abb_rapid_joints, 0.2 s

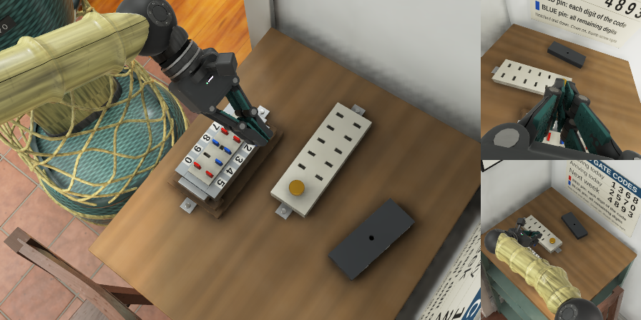R joints 118 8 68 117 56 70 108, 665 219 135, 73 18 -66, 24 -97 0, 3. Torso joints 593. Camera 954 64 858, -34 14 -93, 62 77 -11
MoveAbsJ [118.1,7.6,68.5,117.1,56.3,69.6,107.9], vmax, fine, tool0;
g_MoveTo 2.8;
Set_torso [592.8];

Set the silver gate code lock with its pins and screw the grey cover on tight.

MoveAbsJ [119.2,11.0,67.9,123.5,55.5,71.2,110.4], vmax, fine, tool0;
g_MoveTo 0.0;
